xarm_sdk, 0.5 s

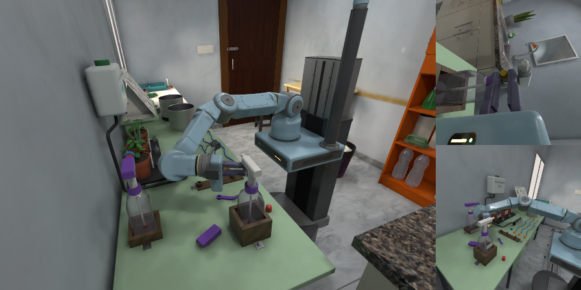R 507 408 209, -90 44 -1, 0 2 100, 13. Camera 715 844 523, -28 -85 -45, -94 33 -4
arm.set_servo_cartesian([507.1, 408.4, 209.5, 90.4, -1.4, -116.3])
arm.set_gripper_position(155)

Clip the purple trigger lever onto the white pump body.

arm.set_servo_cartesian([508.2, 405.1, 207.9, 89.8, -0.1, -116.5])
arm.set_gripper_position(335)
